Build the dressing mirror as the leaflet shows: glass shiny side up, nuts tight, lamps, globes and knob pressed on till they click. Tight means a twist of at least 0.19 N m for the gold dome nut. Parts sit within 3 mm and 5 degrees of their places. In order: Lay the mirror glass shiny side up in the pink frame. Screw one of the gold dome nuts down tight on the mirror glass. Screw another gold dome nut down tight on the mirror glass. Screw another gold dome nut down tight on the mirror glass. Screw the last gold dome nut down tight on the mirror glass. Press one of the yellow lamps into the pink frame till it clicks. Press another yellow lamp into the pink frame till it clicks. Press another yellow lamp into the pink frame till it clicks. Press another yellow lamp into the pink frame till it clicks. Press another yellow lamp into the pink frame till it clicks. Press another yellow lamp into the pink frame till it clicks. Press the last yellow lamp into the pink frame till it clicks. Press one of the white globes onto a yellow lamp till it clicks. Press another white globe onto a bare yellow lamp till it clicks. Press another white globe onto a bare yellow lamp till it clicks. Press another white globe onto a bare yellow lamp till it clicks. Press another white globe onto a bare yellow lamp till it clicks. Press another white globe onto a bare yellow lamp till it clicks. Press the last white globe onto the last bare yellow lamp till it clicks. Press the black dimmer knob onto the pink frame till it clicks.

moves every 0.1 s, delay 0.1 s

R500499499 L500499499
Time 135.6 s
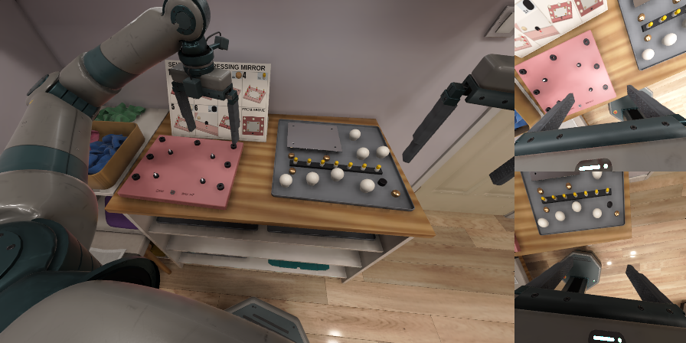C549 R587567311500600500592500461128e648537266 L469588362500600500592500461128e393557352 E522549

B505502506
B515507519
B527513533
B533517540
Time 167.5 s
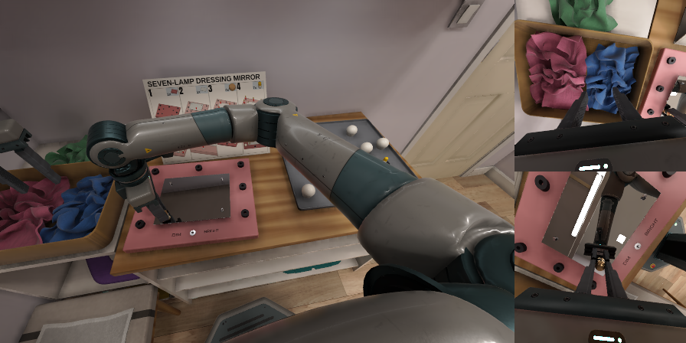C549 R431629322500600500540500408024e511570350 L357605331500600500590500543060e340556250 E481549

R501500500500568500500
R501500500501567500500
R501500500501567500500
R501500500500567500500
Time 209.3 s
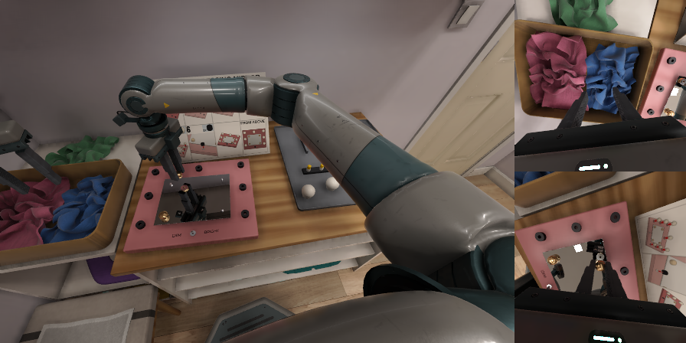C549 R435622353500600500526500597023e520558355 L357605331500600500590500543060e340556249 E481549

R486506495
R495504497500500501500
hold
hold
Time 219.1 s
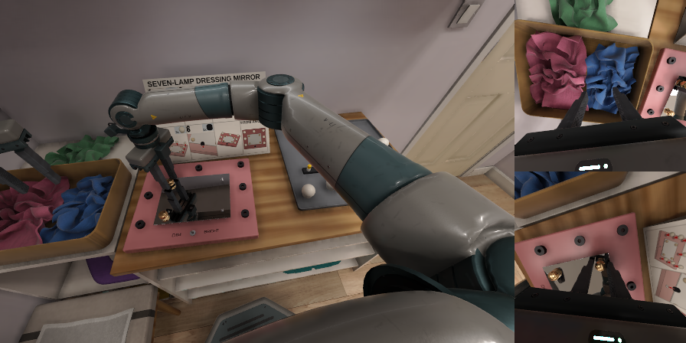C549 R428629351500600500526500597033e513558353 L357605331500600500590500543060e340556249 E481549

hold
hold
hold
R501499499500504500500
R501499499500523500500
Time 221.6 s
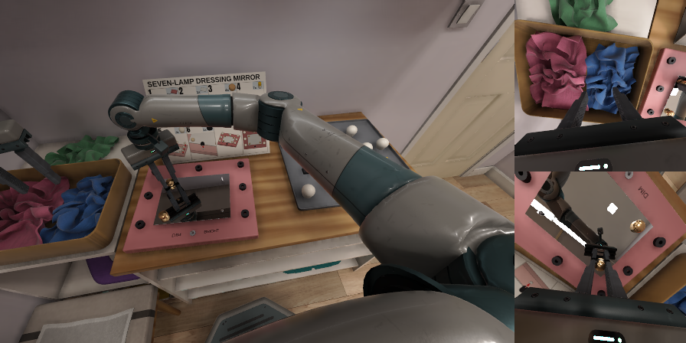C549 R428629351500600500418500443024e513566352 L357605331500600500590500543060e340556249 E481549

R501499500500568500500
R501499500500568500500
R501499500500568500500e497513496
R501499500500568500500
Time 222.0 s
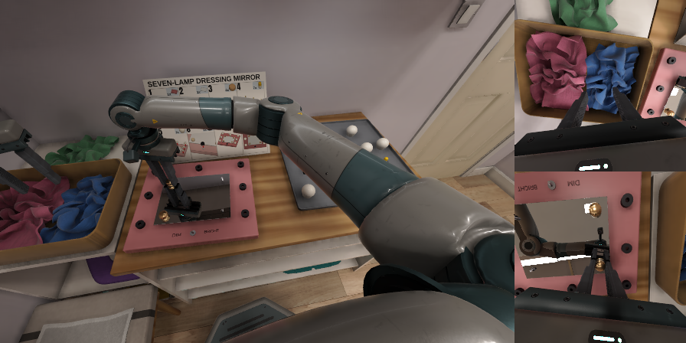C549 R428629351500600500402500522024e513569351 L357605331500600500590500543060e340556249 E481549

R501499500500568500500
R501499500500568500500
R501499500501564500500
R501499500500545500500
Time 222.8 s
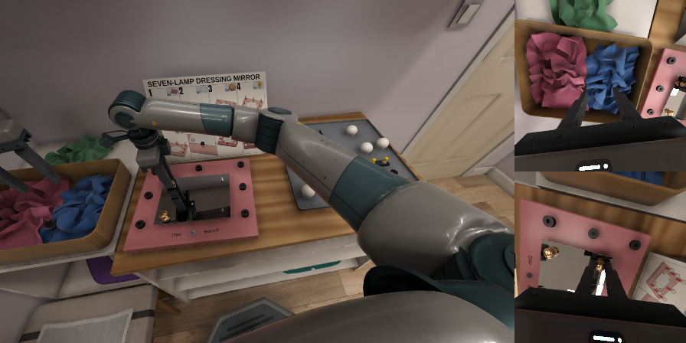C549 R428629352500600500478500597024e512575350 L357605331500600500590500543060e340556249 E481549

R501499499500500500514
R501499499500500500509
hold
hold
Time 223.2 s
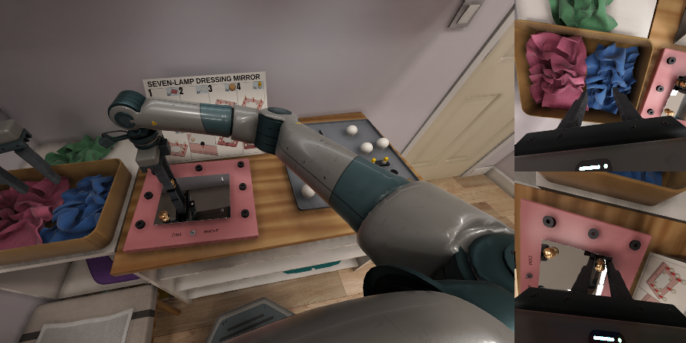C549 R428629351500600500478500598033e512575350 L357605331500600500590500543060e340556249 E481549

R502498500500499500500
R502498500500492500500
R501499500500482500500
R501499499500465501500
R501499499500449501500
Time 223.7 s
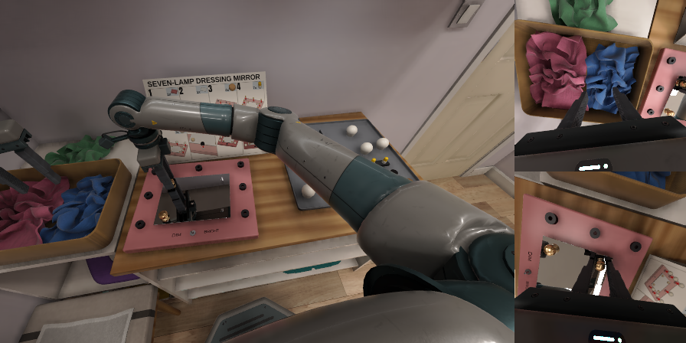C549 R428629352500600500469500595033e512574350 L357605331500600500590500543060e340556249 E481549

R502499499500438500500
R501499499501434500500
R501499500501433500500
R501499499500433500500
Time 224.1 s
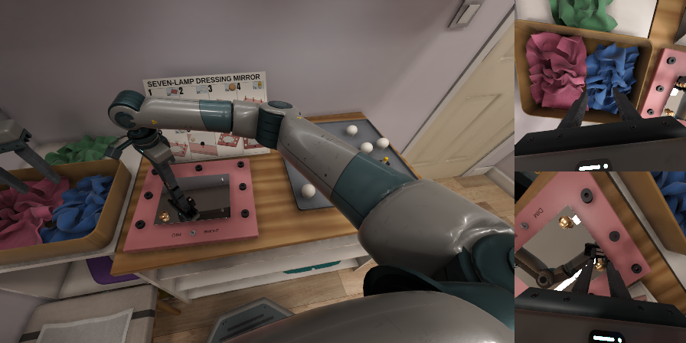C549 R428629351500600500416500555033e513571351 L357605331500600500590500543060e340556249 E481549

R501498500500433500500
R502499499500433500500
R501499499500433500500
R501498499500433500500
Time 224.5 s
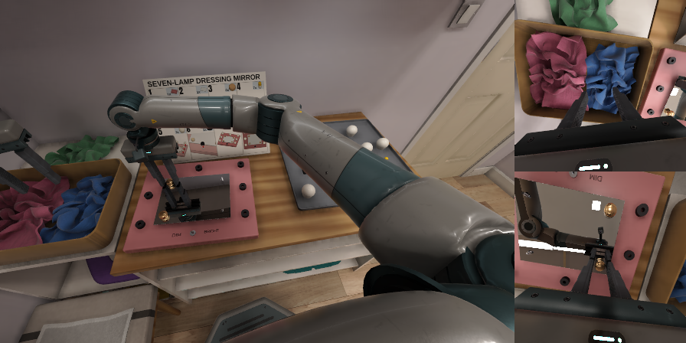C549 R428629351500600501403501476033e513567352 L357605331500600500590500543060e340556249 E481549

R501498499499433500500
R501499499499433500500
R501499500500433500500
R502499500500433500500
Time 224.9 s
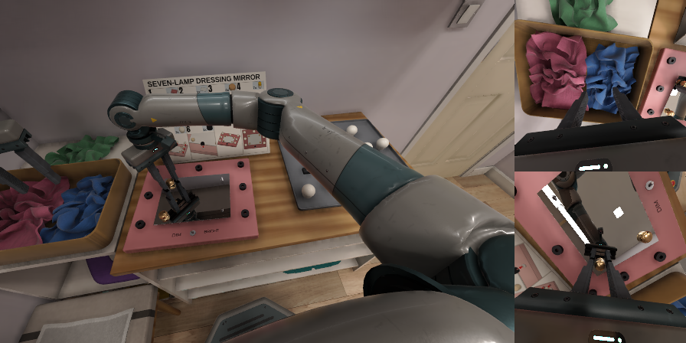C549 R428629351500600500451500413033e513564352 L357605331500600500590500543060e340556249 E481549

R501498500500433500500
R501499499500433500500e500498500
R501499499500433500500
R501499499499433500500
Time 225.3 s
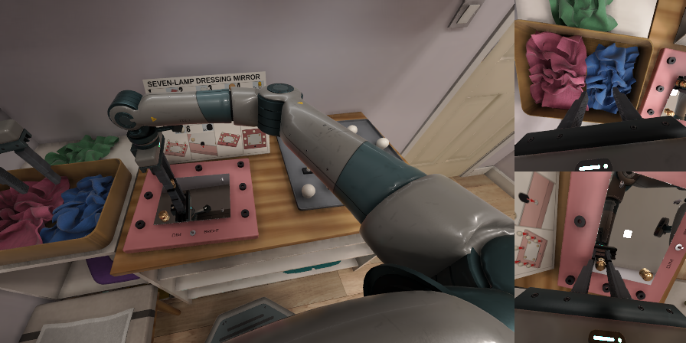C549 R428629352500600501530501405033e513562353 L357605331500600500590500543060e340556249 E481549

R501498499499433500500
R501499499500433500500
R501499499500433500500
R502499499500433500500
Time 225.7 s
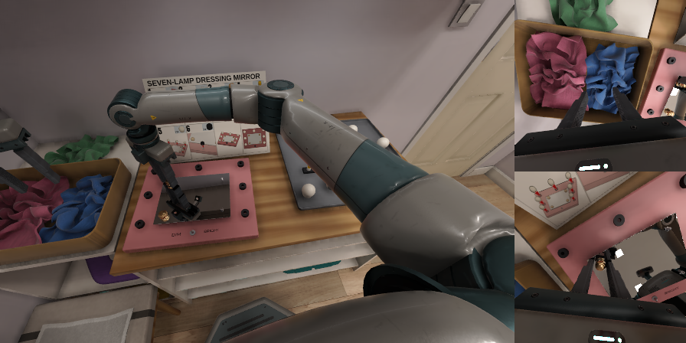C549 R428629351500600500590500457033e513560353 L357604331500600500590500543060e340556250 E481549

R502499499500433500500
R502499500500433500500
R501499500500433500500
R501499500500433500500
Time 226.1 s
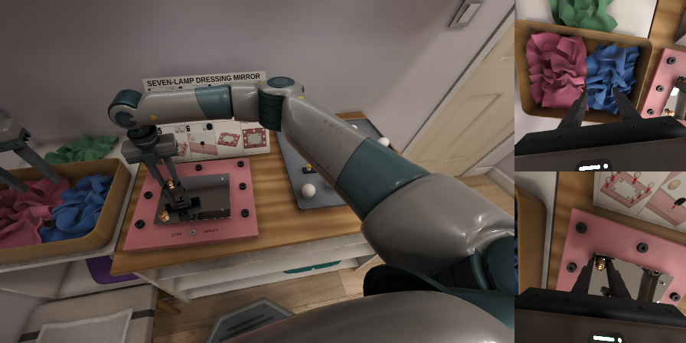C549 R428629351500600500593500536033e513559353 L357604331500600500590500543060e340556250 E481549

R501499499500433500500
R501499499500437500500
R501499499500455500500
hold
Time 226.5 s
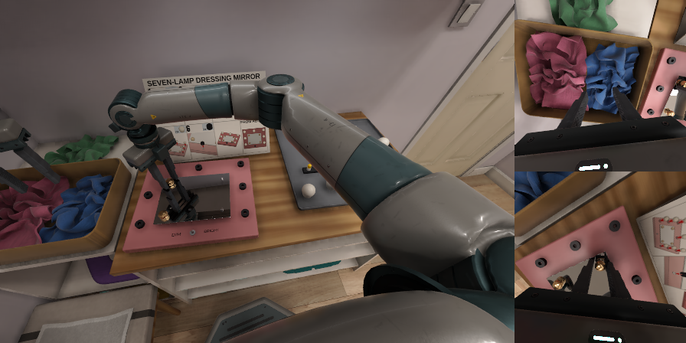C549 R428629352500600500538500592033e513557353 L357604331500600500590500543060e340556250 E481549

hold
R501499499500499500467
hold
hold
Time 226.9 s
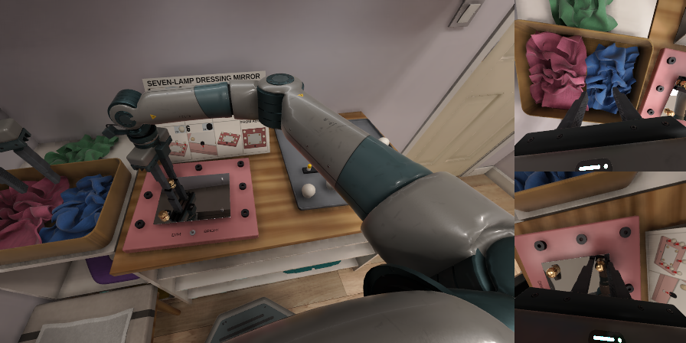C549 R428629351500600500519500598031e513557353 L357604331500600500590500543060e340556250 E481549

hold
R501499499500504500500
R501499499500523500500
R501499499500545500500
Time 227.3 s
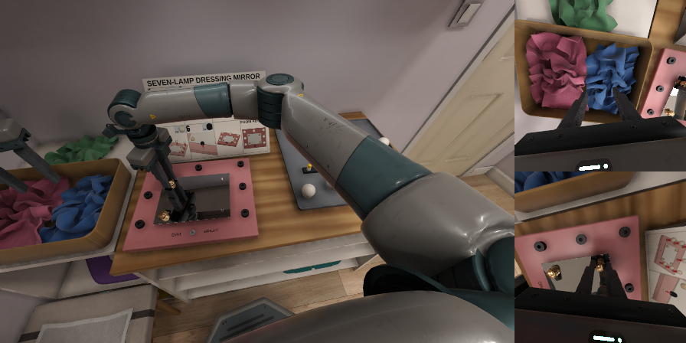C549 R428629352500600500522500598023e513557353 L357604331500600500590500543060e340556249 E481549

R501499499500560500500
R501499499500566500500
R501499499501567500500e498507498
R501499499501568500500
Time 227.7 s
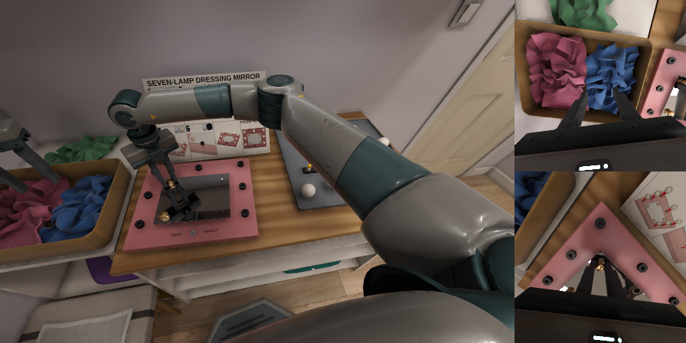C549 R428629352500600500580500560023e513558353 L357604331500600500590500543060e340556249 E481549

R501499499500568500500
R501499499500568501500
R501499499500568501500
R501499499500568501500
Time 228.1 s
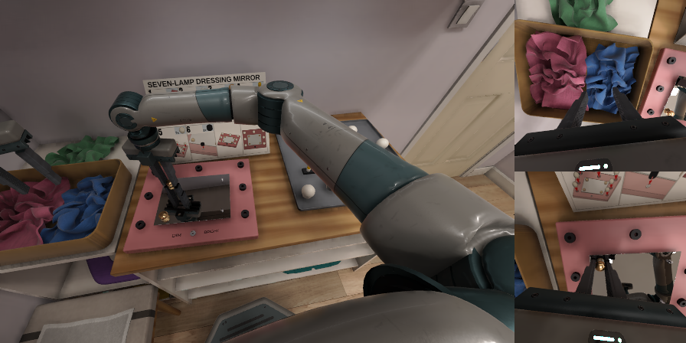C549 R428630352500600500598500481023e513561353 L357605330500600500590500543060e340556249 E481549

R501499499500568501500
R500499499500568501500
R500499499500568501500
R500499499500568501500
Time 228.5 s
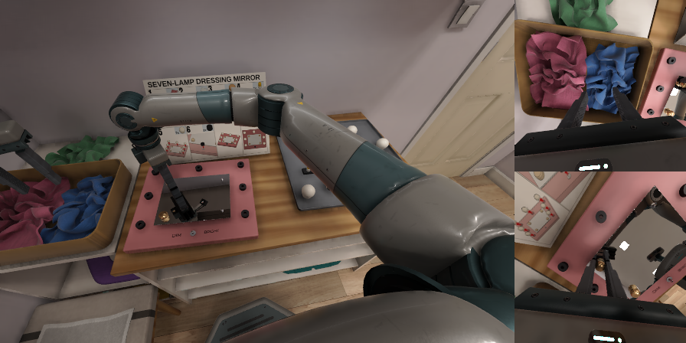C549 R428630352501600500553500415023e513562352 L357605331500600500590500543060e339556249 E481549

R500499499500568501500
R500499499501568501500
R500499499501568500500
R500499499501568500500
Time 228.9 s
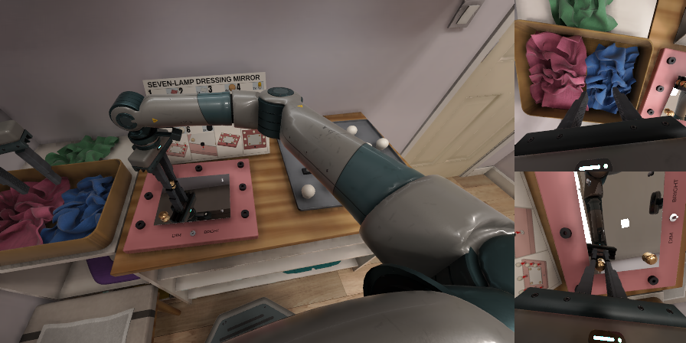C549 R428630351500600500473500404023e513564352 L357605331500600500590500543060e339556249 E481549

R500499500500568500500e498512497
R500499500500568501500
R500499500501568501500
R500499500501568501500
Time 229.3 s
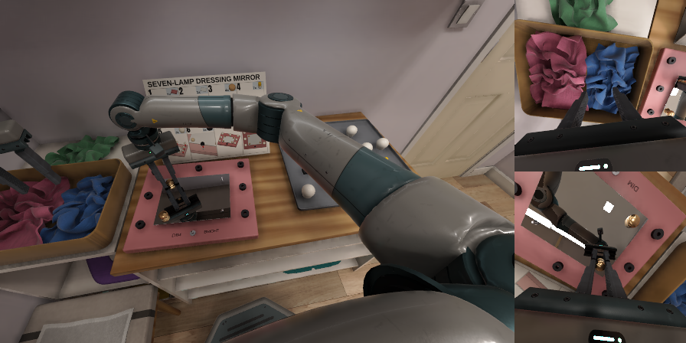C549 R428630351500600500411500455023e513567352 L357605331500600500590500543060e339556249 E481549

R501499500501568500500
R501499500500568500500
R501499500500568501500
R501499500500568501500
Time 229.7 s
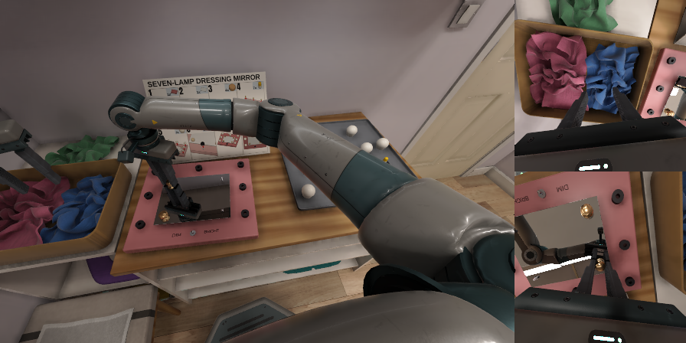C549 R428630351500600500406500535023e513570351 L357605331500600500590500543060e340556249 E481549

R501499500500568500500
R501499500500564500500
R501499500500545500500
hold
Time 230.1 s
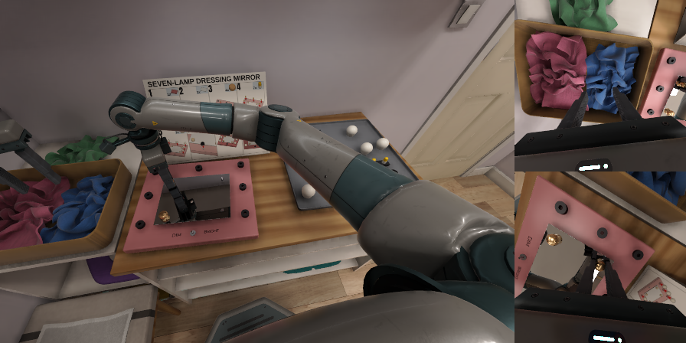C549 R428630351500600500460500592023e512573350 L357605331500600500590500543060e340556249 E481549

hold
hold
hold
R501499499500500500515
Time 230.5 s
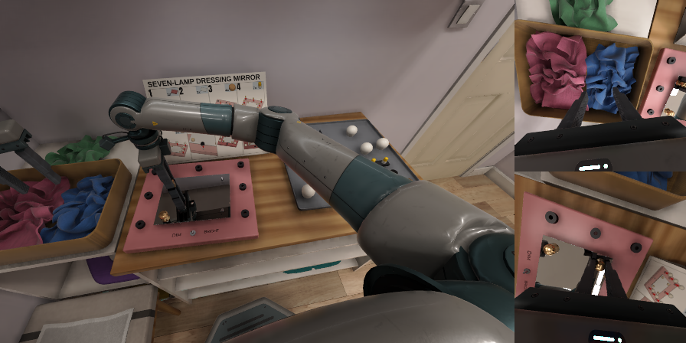C549 R428630352500600500471500596023e512574350 L357605331500600500590500543060e340556250 E481549

R501499499500500500510
hold
hold
R502498499500499500500
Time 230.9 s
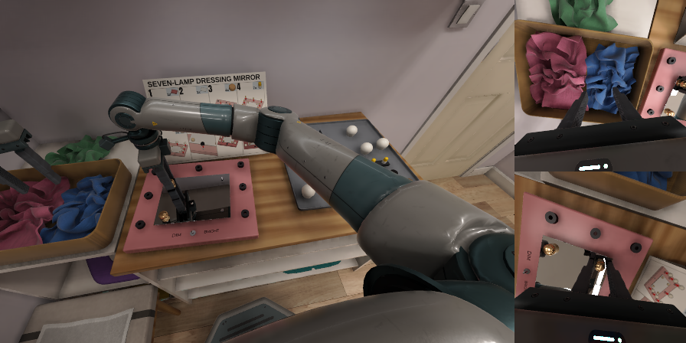C549 R428630351500600500471500596033e512574350 L357605331500600500590500543060e340556249 E481549

R502498499500492500500
R502499500500483500500
R501499500500465500500
R501499500500449500500
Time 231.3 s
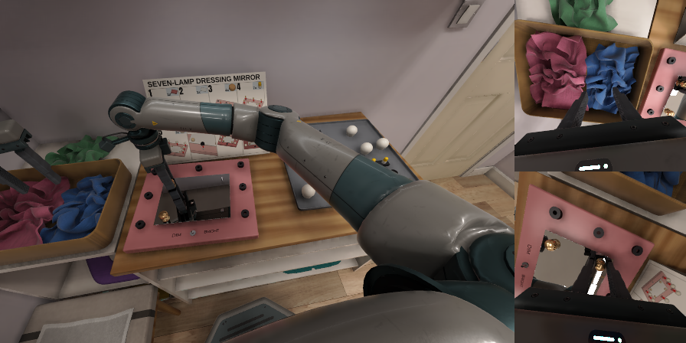C549 R428630351500600500459500591033e512574350 L357605331500600500590500543060e340556249 E481549

R501498499500439501500
R501499499500435501500
R501499499500434500500
R501499500500434500500
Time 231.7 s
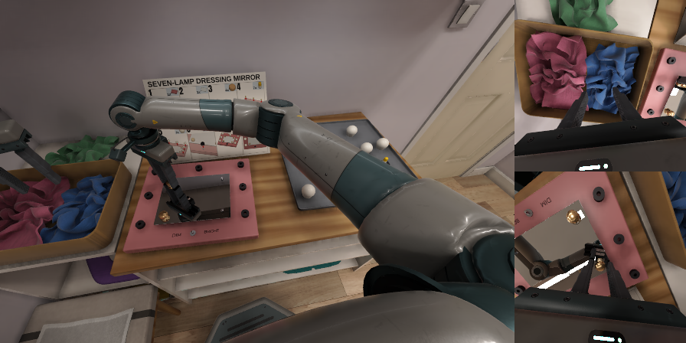C549 R428630351500600500408500540033e513571351 L357605331500600500590500543060e340556249 E481549

R501498499500434500500
R501499499500434501500
R501499499500434501500
R502499500500434500500
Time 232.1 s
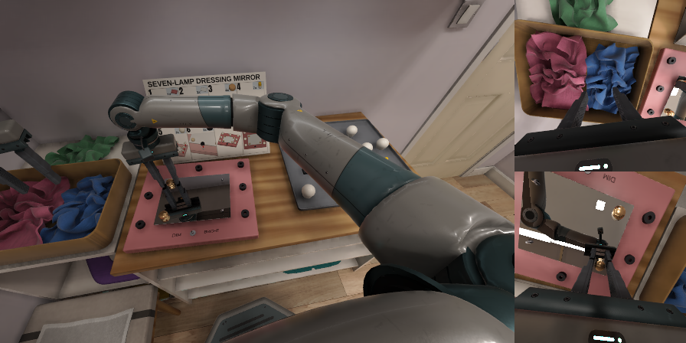C549 R428630352500600500408500462033e513567352 L357605331500600500590500543060e340556249 E481549

R501499499500434500500
R501499499500433500500
R501499499500433500500
R501498499500434500500
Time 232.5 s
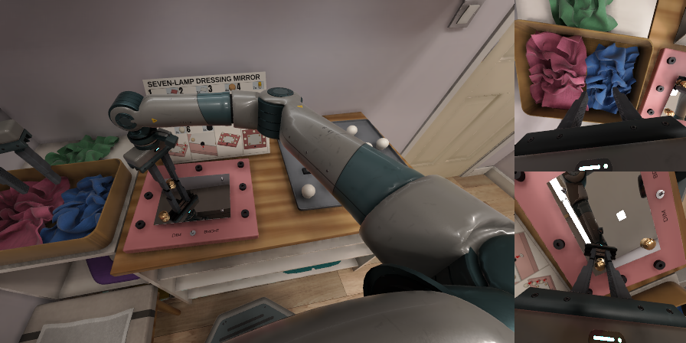C549 R428630351500600500464500407033e513564352 L357605331500600500590500543060e340556249 E481549

R501498500500434500500
R502499499500434500500e500498500
R502499499500434500500
R501499499500434500500
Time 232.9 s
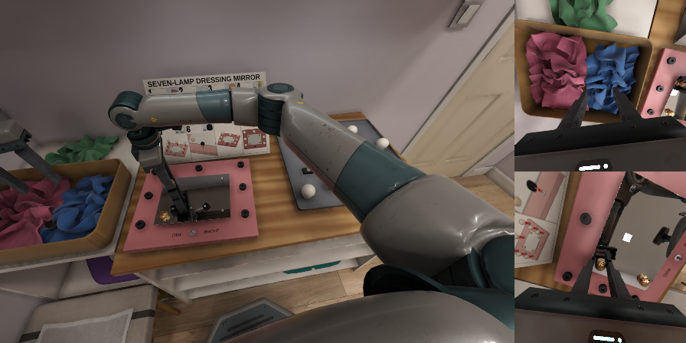C549 R428630351500600501543500410033e513562353 L357605331500600500590500543060e340556249 E481549

R501499500500434500500
R501499500500434500500
R501499500500434500500
R501499499500434500500
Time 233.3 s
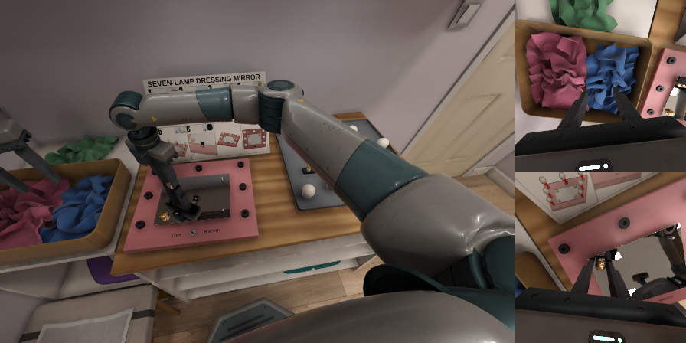C549 R428630352500600501595500468033e513560353 L357605331500600500590500543060e340556249 E481549

R501499499500433500500
R501499499500433500500
R501499499500434500500
R502499499500434499500
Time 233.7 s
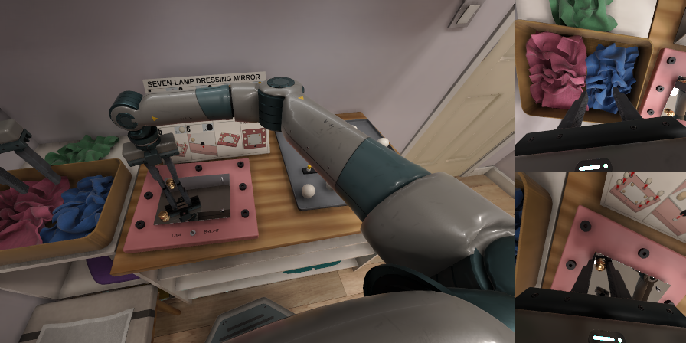C549 R428630351500600500588500547033e514559353 L357605331500600500590500543060e340556249 E481549

R502498500500434499500
R501498500500437500500
R501499499500456500500
R501499499
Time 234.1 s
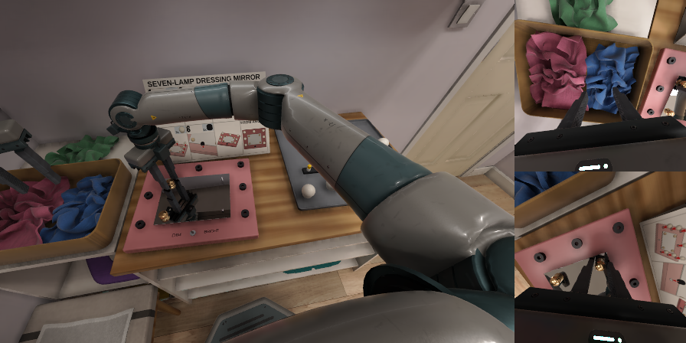C549 R428629352500600500530500595033e513558353 L357605331500600500590500543060e340556249 E481549

hold
R501499499500499500467
hold
hold
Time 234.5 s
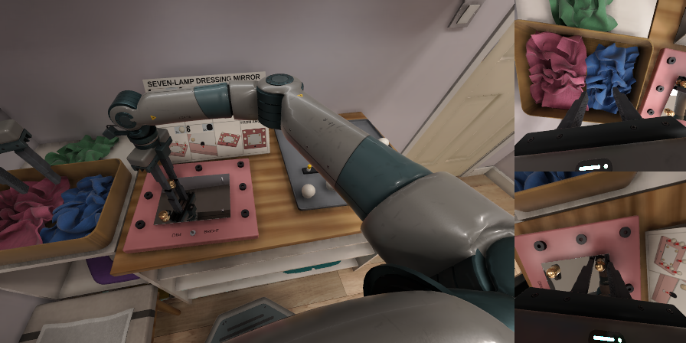C549 R428629352500600500519500598024e513557353 L357605331500600500590500543060e340556249 E481549

hold
R502499499500504501500
R502499499500523501500
R502499499500545500500
R501499499500560500500
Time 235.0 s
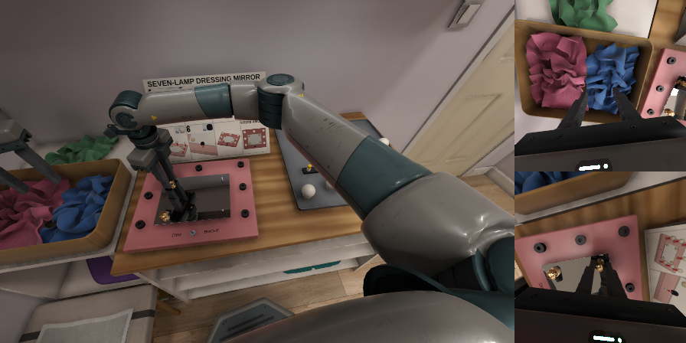C549 R428629352500600500527500596023e514557353 L357605331500600500590500543060e340556249 E481549

R501499499500566500500e497508498
R501499499500567500500
R501499499500568500500
R501499499500568500500
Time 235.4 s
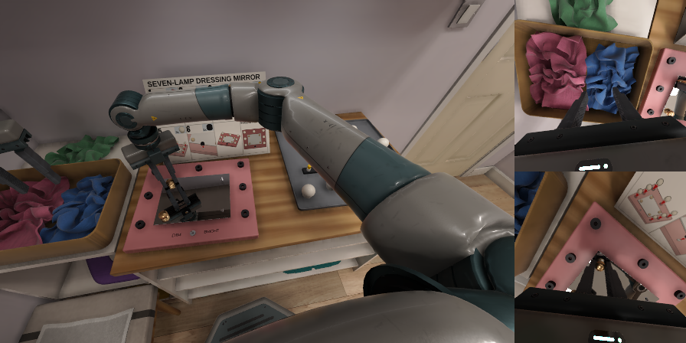C549 R428630352500600500586500551023e513559353 L357605331500600500590500543060e340556249 E481549

R501499499500568500500
R501499499500568500500
R501499499500568500500
R501499499500568501500
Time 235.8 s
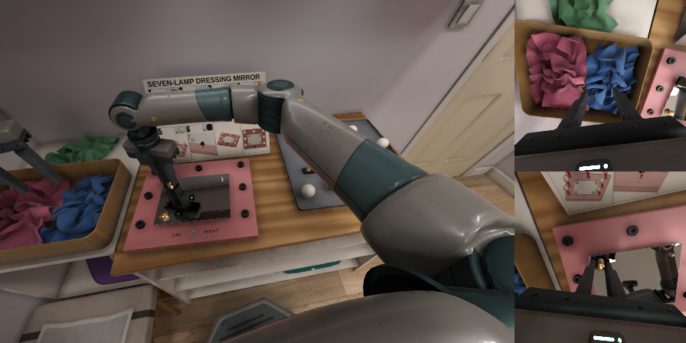C549 R428630352500600500596500471023e513560353 L357605331500600500590500543060e340556249 E481549

R501499499500568501500
R500499499500568501500
R500499499500568501500
R500499499500568501500
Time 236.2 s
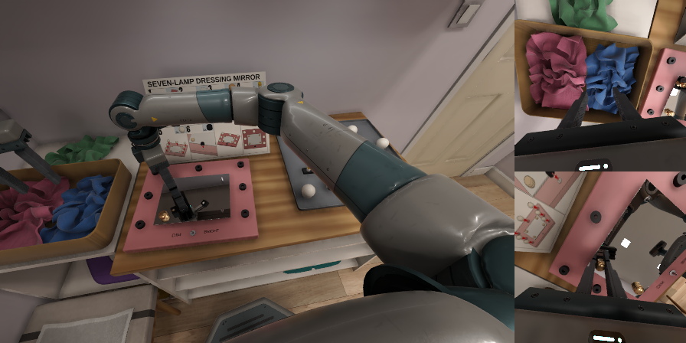C549 R428630352500600500543500410023e513562353 L357605331500600500590500543060e340556249 E481549

R500499499500568500500
R500499499500568500500e498512497
R500499499500568500500
R500499500501568501500
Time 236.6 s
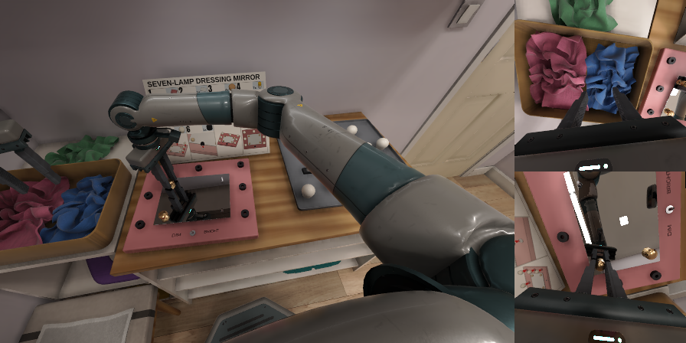C549 R428630351501600500463500407023e513564352 L357605331500600500590500543060e339556249 E481549

R500499500501568501500
R500499500501568501500
R501499500500568501500
R501499500500568500500
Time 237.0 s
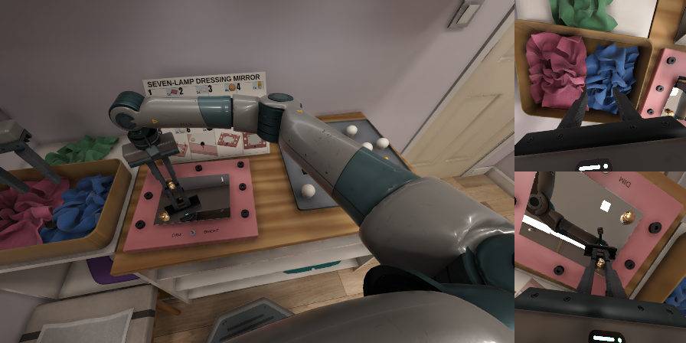C549 R428630351500600500406500465023e513568352 L357605331500600500590500543060e339556249 E481549

R501499500500568500500
R501499500500568500500
R501499500500568500500
R501499500500568500500
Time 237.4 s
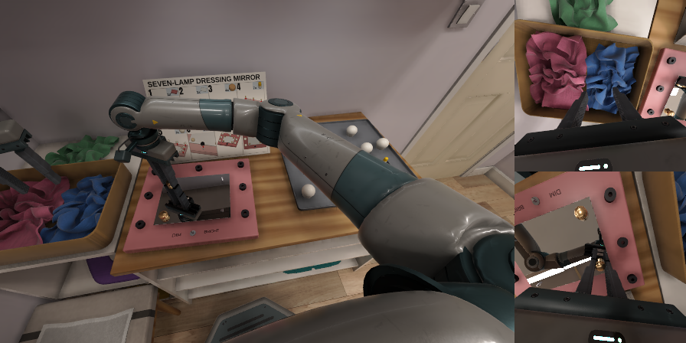C549 R428630351500600500411500545023e513571351 L357605331500600500590500543060e340556249 E481549

R501499500500564500500
R501499500500545500500
hold
hold
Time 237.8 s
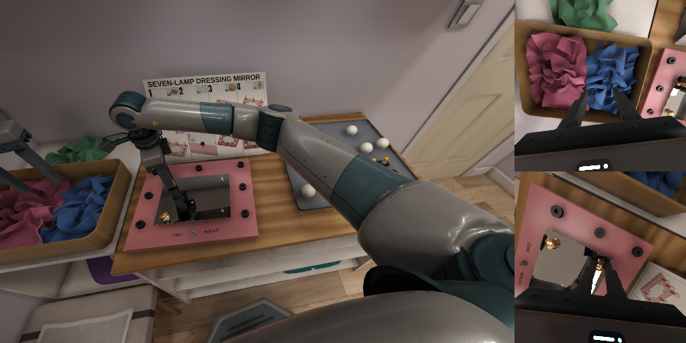C549 R428630352500600500465500594023e513574350 L357605331500600500590500543060e340556249 E481549

R501499499500502500500
hold
hold
R501499499500500500514
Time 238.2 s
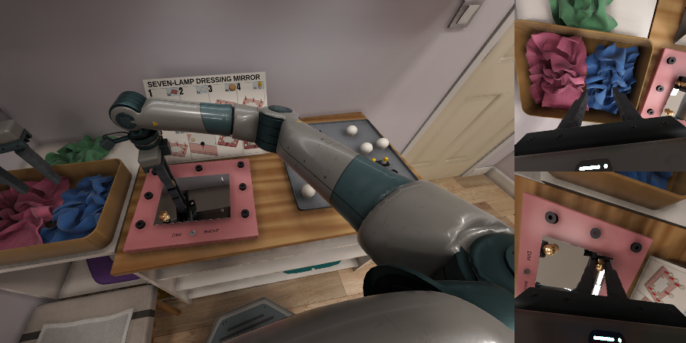C549 R428630352500600500471500596023e512574350 L357605331500600500590500543060e340556249 E481549

R501499499500500500510
hold
hold
R502499500500498500500
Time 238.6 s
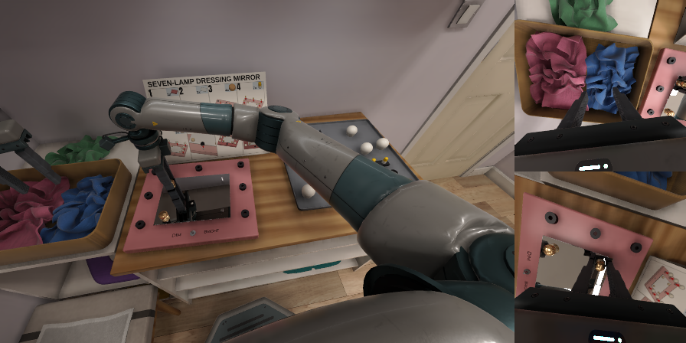C549 R428630351500600500471500596033e512574350 L357605331500600500590500543060e340556249 E481549

R502499500500492500500
R502499500500482500500
R501499499500465500500
R501499499500449500500
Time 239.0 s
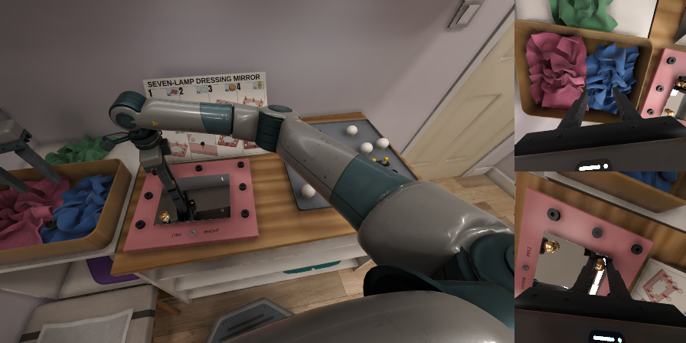C549 R428630352500600500463500593033e512574350 L357605331500600500590500543060e340556249 E481549

R501499499501439500500
R501499500500435501500
R501499499500434501500
R501498500500434500500
